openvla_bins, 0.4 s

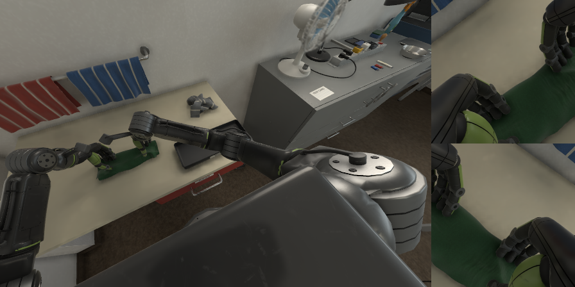R -310 29 610, -10 72 68, -61 -59 54, 32, tips 15 24 124, 21 70 125, 3 72 126, -13 72 122, -27 72 109. L -421 76 577, 24 58 78, 25 74 -63, 32, tips 15 -24 125, 21 -70 125, 4 -71 126, -13 -71 121, -28 -73 109. Base. Head -26 57. Camera 1348, 0 -54 -84

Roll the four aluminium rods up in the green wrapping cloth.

128 122 119 140 120 133 85 128 128 128 128 128 128 129 126 127 128 128 128 128 128 128 128 121 118 142 125 130 84 128 128 128 128 128 128 128 129 127 128 128 128 128 128 128 128 128 128 128 128
